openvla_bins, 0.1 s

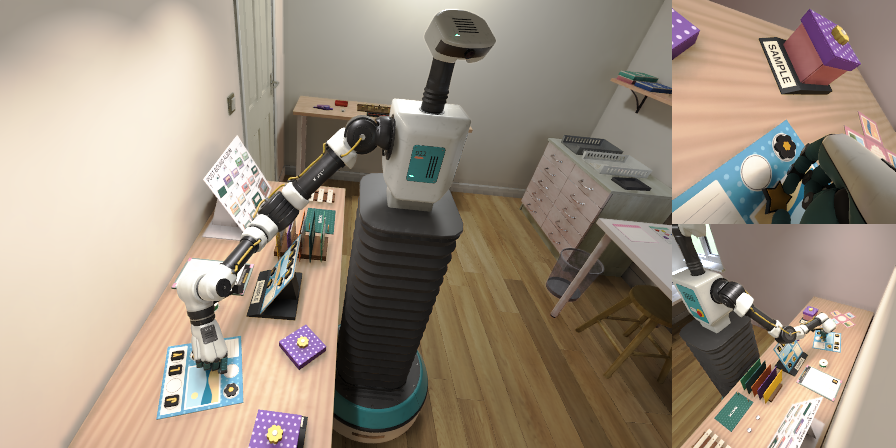R -318 372 914, -20 79 57, 54 58 -61, 7, tips 17 31 106, 18 62 108, 7 45 63, -10 43 56, -22 42 51. Base. Camera 888, 9 -81 -59

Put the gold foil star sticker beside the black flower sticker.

133 131 128 127 117 118 0 128 128 128 128 128 128 128 128 128 128 128 128 128 128 128 128 128 128
